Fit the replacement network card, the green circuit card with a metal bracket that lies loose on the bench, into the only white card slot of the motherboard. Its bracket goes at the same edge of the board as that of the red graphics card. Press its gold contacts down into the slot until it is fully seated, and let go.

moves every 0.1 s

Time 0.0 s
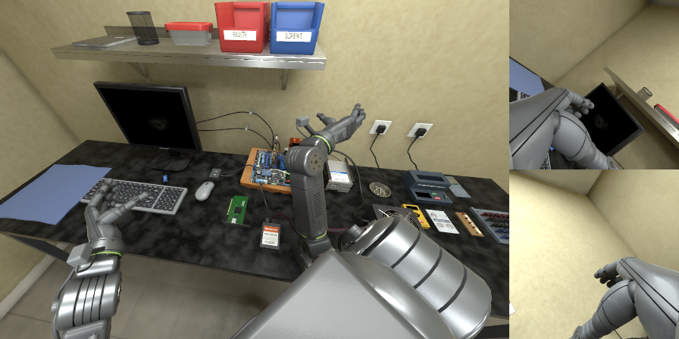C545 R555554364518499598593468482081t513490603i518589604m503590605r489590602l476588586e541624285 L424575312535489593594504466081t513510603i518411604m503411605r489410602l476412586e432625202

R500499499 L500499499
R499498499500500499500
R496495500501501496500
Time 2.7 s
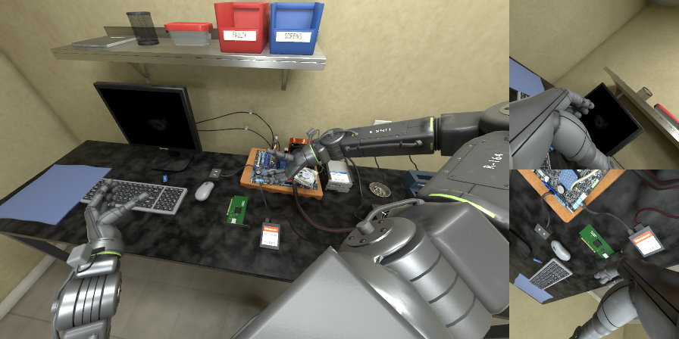C545 R509591351400495504495600495081t513490603i518589604m503590605r489590602l476588586e599532303 L424576312535489593594504466081t513510603i518411604m503411605r489410602l476412586e431625202

R512498507
R504498502
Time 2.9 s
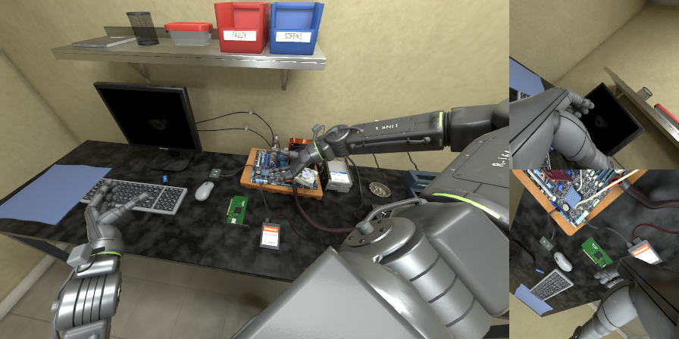C545 R512591354400500506500600501081t513490603i518589604m503590605r489590602l476588586e599530302 L424576312535489593594504466081t513510603i518411604m503411605r489410602l476412586e431625202

hold
hold
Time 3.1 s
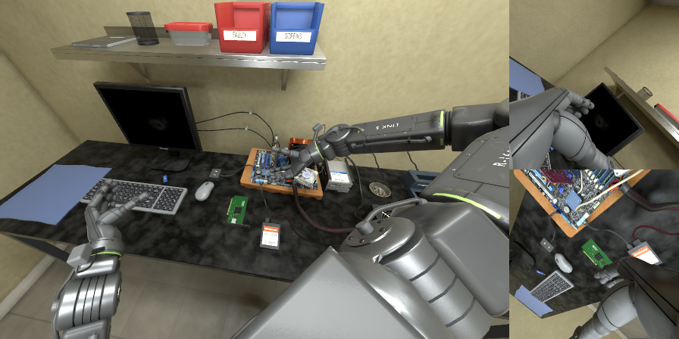C545 R512591354400500506500600501081t513490603i518589604m503590605r489590602l476588586e599529302 L424576312535489593594504466081t513510603i518411604m503411605r489410602l476412586e431625202

hold
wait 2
R499499497
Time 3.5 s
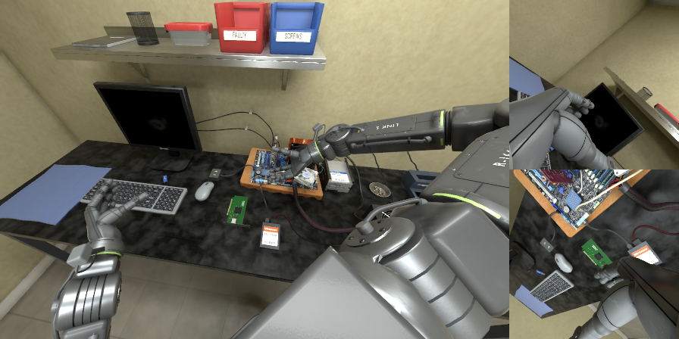C545 R512591354400500506500600501081t513490603i518589604m503590605r489590602l476588586e599529302 L424576312535489593594504466081t513510603i518411604m503411605r489410602l476412586e431625202

hold
hold
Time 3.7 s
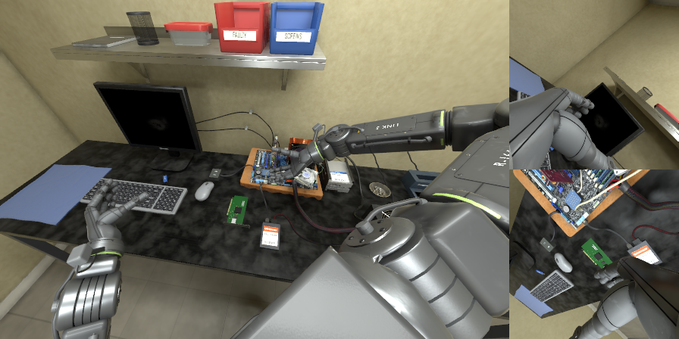C545 R512591353400500506500600501081t513490603i518589604m503590605r489590602l476588586e599529301 L424576312535489593594504466081t513510603i518411604m503411605r489410602l476412586e431625202

R500498498501500500500
hold
R500499498
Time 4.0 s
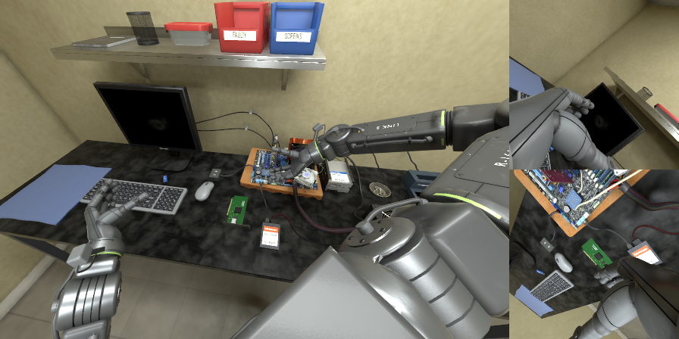C545 R512591353400500506500600501081t513490603i518589604m503590605r489590602l476588586e599529301 L424576312535489593594504466081t513510603i518411604m503411605r489410602l476412586e431625202

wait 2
Lr500502500
Li501500500m501500500r500521501l501508504
